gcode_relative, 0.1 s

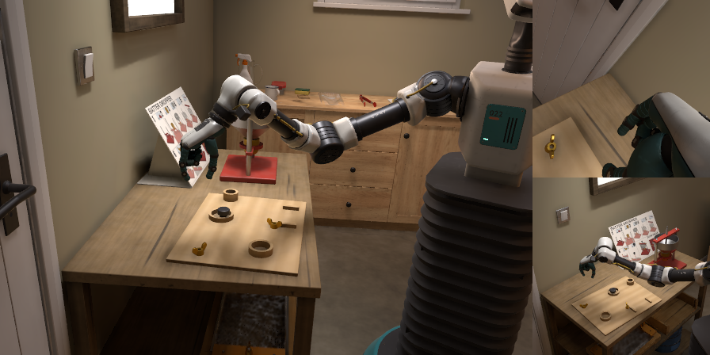R 537 -613 196, 1 1 -100, 77 -64 0, 23, tips 15 20 124, 15 74 125, 6 43 75, -10 40 66, -22 39 59. Base. Camera 1348 56 595, -81 -47 -36, -52 85 5

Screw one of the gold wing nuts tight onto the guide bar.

G91 G1 X7.4 Y6.7 Z-20.7 A0.0 B0.0 C-4.0 S20.7
M100 (thumb) -0.1 3.4 0.0
M100 (index) 0.1 -1.2 0.1
